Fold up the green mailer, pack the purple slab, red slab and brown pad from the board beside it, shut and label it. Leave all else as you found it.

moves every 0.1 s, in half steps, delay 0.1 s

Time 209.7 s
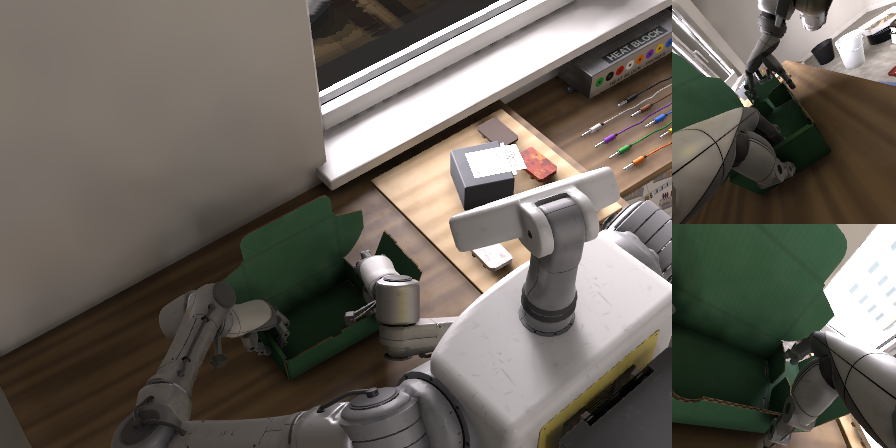C548 R486878544494598521475478594104t509490633i525615634m507613635r489544571e581856510 L437884521511599507417513446007t517459634i524436634m507435634r489453560e411806426

R503478499t502510501i500490501m500492500 L501524496490498499500t501489496
R504452499498498499500t502510500i500489500m500490500 L503520497489496500500t501489497
R506424500500492500500t499496500i500493499m500489500 L503516497491496501500t501489497
R513424507500482500500i500493499m500489500e509486535 L503516497492498499500t501489497
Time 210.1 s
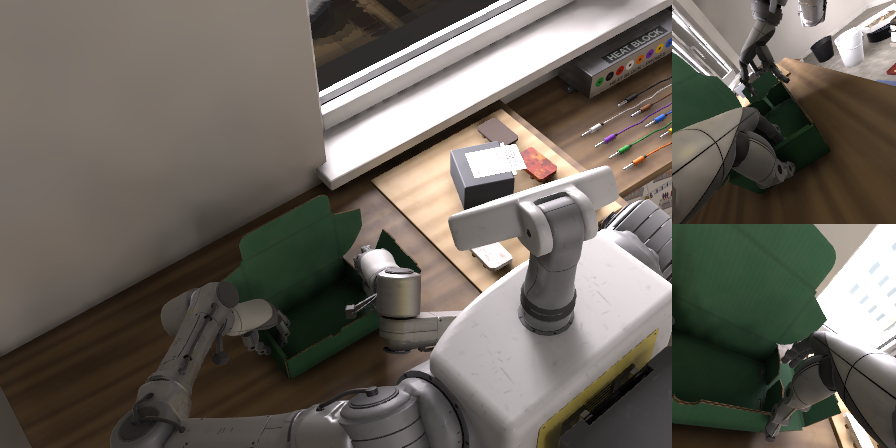C548 R487869544494598520473479594087t510498634i525602635m507601635r489544571e580856513 L437884521509600505418510444006t517458634i524436634m507435634r489453559e410804427

R518446515500470500500i501492500m500489500 Lt501489497
R520470522500464500500i500490500m500490500 Lt501490496
R522480523499464502500i500490500m500490500 Lt501490496
R522486523499464502500i500489500m500494500 Lt501490496
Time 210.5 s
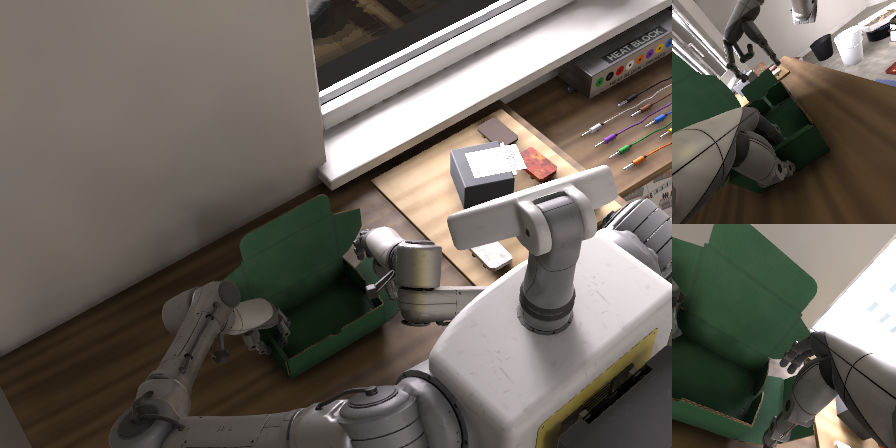C548 R491860548489598518452479585083t509490633i525590635m507588635r489544571e589852522 L437884521508600504417509444006t517458634i524435634m507435634r489453559e410804427

R520488522501462503500i500495500m500495500 L501516496t501490497
R519488524501462503500i500495500m500496500e569464552 Lt501490497
R519490524499462502500t500507502i500498500m500498500 Lt501490497
R519490524499462502500t500517503i500494500m500495499r500500497 Lt501490497
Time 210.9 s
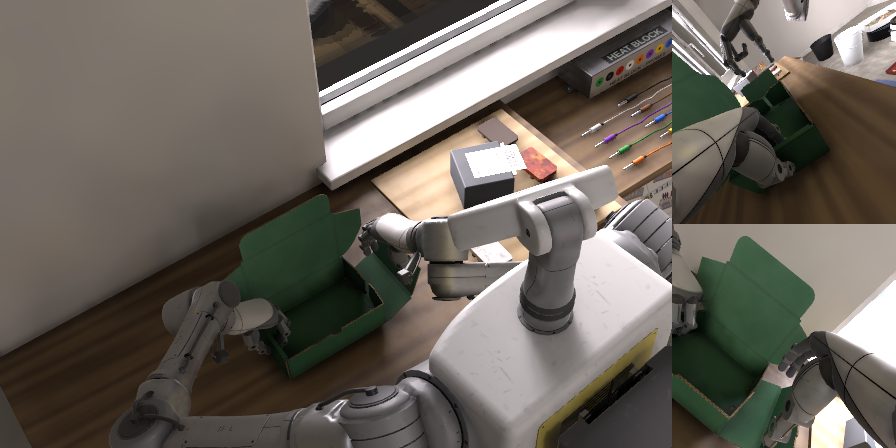C548 R494858552483597515430478568075t509492634i525583635m507582635r489544571e603845532 L437884521508600504417509444006t517458634i524435634m507435634r489453559e410804427

R519490524499464502500t501504500i500498500m500499500r500499500 Lt501490496
R519494524499464502500t500502498r500500501 Lt501490496
R519494524499462502500t500500498 Lt501490496
R520496522499462502500t501507499 Lt501490497
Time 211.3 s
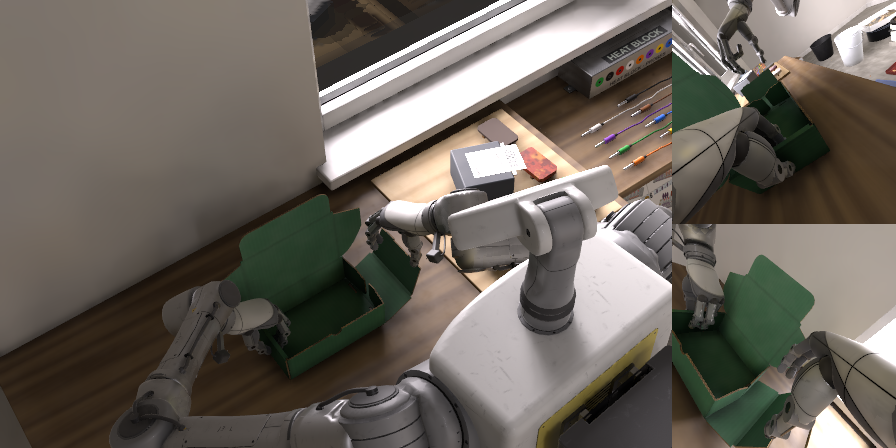C548 R498856557479597510415477547065t510500634i525581635m507581635r489543572e616834541 L437884521508600504417509444006t517458633i524435634m507435634r489453559e410804427

R520496522499462502500t501509500 Lt501490497
R520500522499462502500t502510500 Lt501490497
R521502520499464502500t502510500 Lt501490497
R521502520499464502500t502511500 Lt501490497
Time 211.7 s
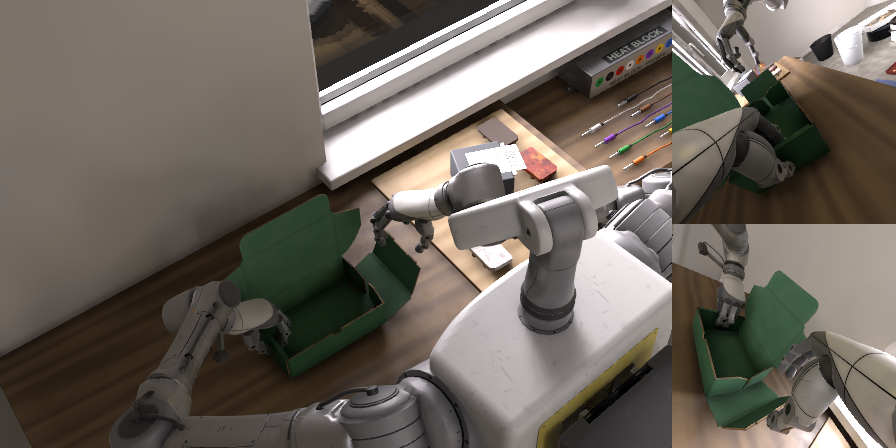C548 R502856560476597504405476522053t512512634i525581635m507581635r489544572e626819549 L437884521508600504417509444006t517458634i524435634m507435634r489453559e410804427

R521504520500462500500t501506500 Lt501490497
R519506517499462502500t501505500 Lt501490496
R521510518499462502500t500505500i500497500m500497500r500500499 Lt501490496
R522512516500462500500t501513498i499493499m500493498r500500497e488386551 Lt501490496
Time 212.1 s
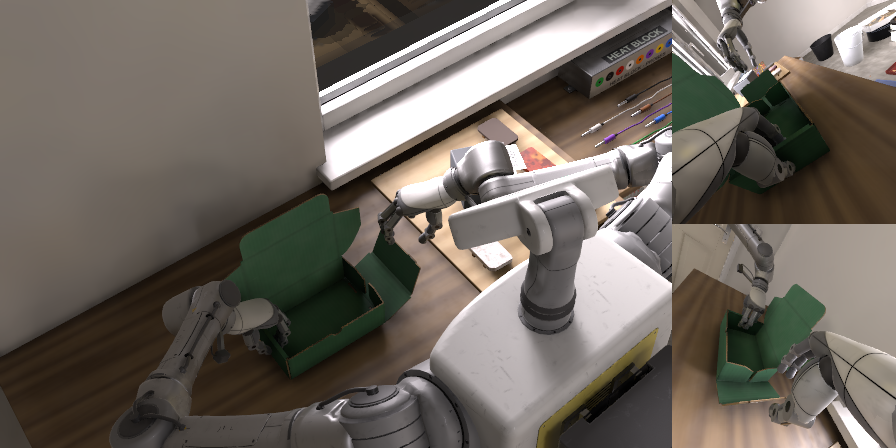C548 R507857564475597498403475495045t514520634i525580635m507581635r489544572e629800559 L437884521508600504417509444006t517458633i524435634m507435634r489453559e410804427

R523512519500464500500t500501500i500501500m500501500r500499500e475390548 Lt501490497
R524512521500464500500r500500501 Lt501490497
R523512519500464500500t499494501 Lt501490497
R521510514500462500500 Lt501490497
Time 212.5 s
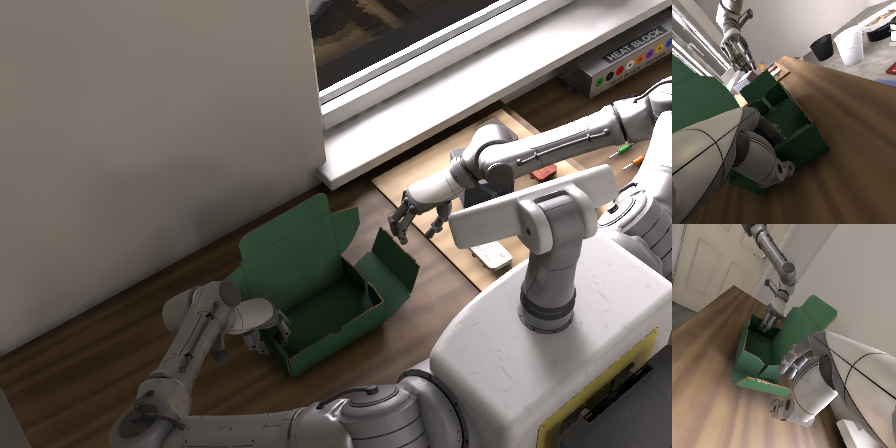C548 R512860568475597492408474470043t514521634i525581635m507581635r489543571e625783566 L437884521508600504417509444006t517458634i524435634m507435634r489453559e410804427

R521512512498462499500 Lt501490497
R516508508498470499500 Lt501490497
Lt501490496
Lt501490496
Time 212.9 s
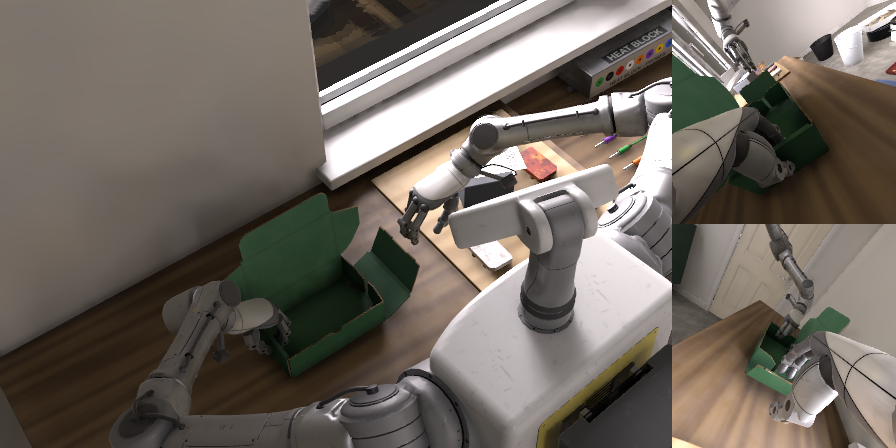C548 R515861569477596487416473453045t514520634i525581635m507581635r489544572e623787566 L437884521508600504417509444006t517457634i524435634m507435634r489453559e410804427

Lt501490496
R498502499 Lt501490497
Lt501490497
R499508502e490502503 Lt501490497
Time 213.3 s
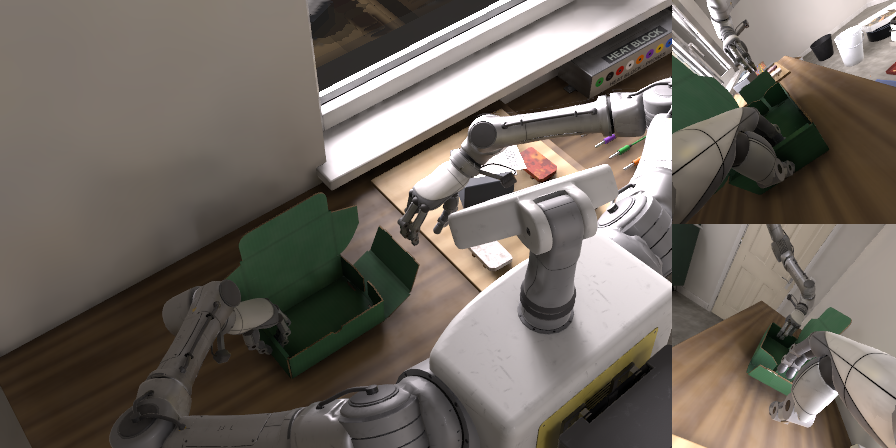C548 R515862569477596487416474453045t514520634i525581635m507581635r489544572e623787566 L437884521508600504417509444006t517457634i524435634m507435634r489453559e410804427

R498536512500496500500e478524503 Lt501490496
R498566525500492500500e464550500 Lt501490496
R498582531500490500500 Lt501490496
R493576527499492502500 Lt501490497
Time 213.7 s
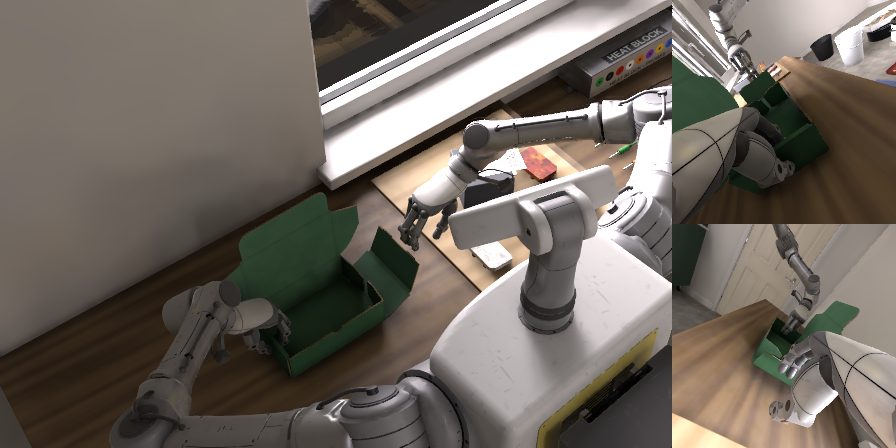C548 R515873574478596485418473449045t514520634i525581635m507581635r489544572e617795566 L437884521508600504417509444006t517457633i524435634m507435634r489453559e410804427

R482546504495496507500 Lt501490497
R468512482493498513500 Lt501490497
R462498474492500516500 Lt501490496
R460494469490500518500 Lt501490496
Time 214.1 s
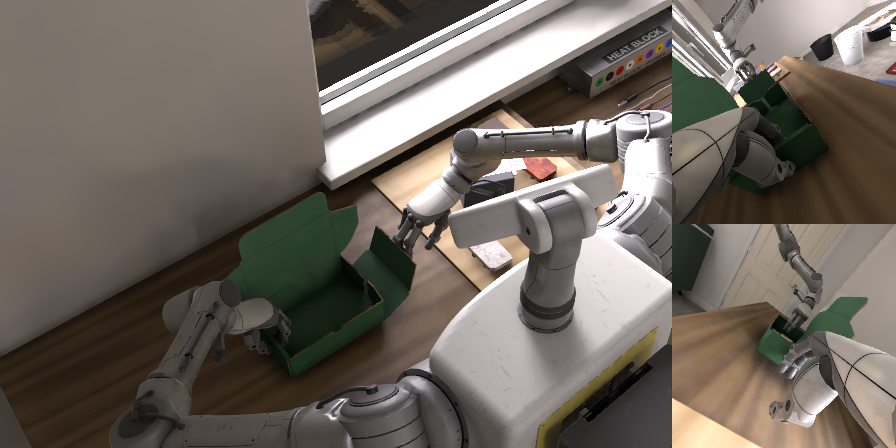C548 R509879572470593480422464448045t514520634i525581635m507581635r489544572e613805563 L437884521508600504417509444006t517457634i524435634m507435634r489453559e410804427

R454480467490500518500e480522495 Lt501490496
R448468462490500516500 Lt501490497
R438468455488500517500 Lt501490497
R431480448488500517500 Lt501490497
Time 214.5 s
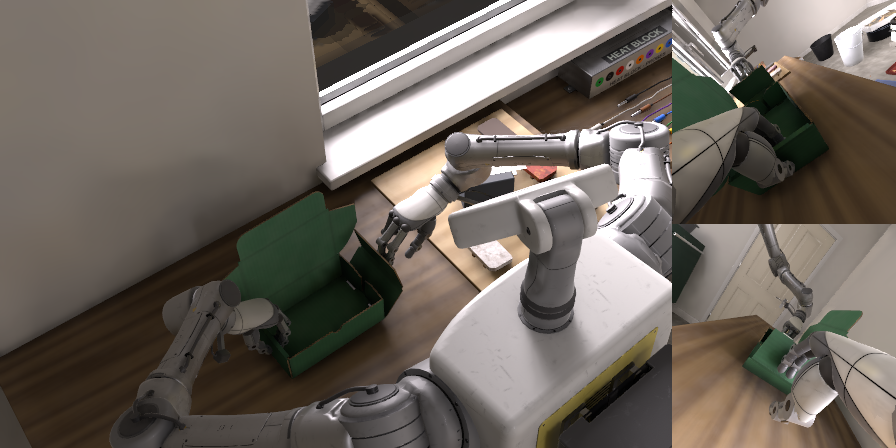C548 R498874564459587473427451452045t514520634i525581635m507581635r489544572e609809562 L437884521508600503417509444006t517457633i524435634m507435634r489453559e410804427

R426496446490500516500 Lt501490497
R425508448e448534490 Lt501490496
R438514459500502500500e451512502 Lt501490496
R455514471505502493500i501503501 Lt501490496
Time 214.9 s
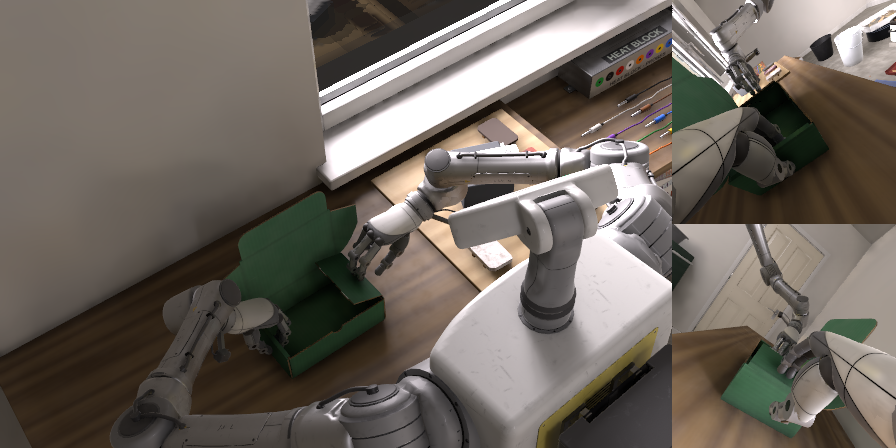C548 R483874554454583469431444454044t514520634i525581635m507581635r489544572e600815560 L437884521508600503417509444006t517457633i524435634m507435634r489453559e410804427

R477510486i500501500m500500501 Lt501490497
R494504494503500497500 Lt501490497
Ri500499500 Lt501490497
Lt501490496
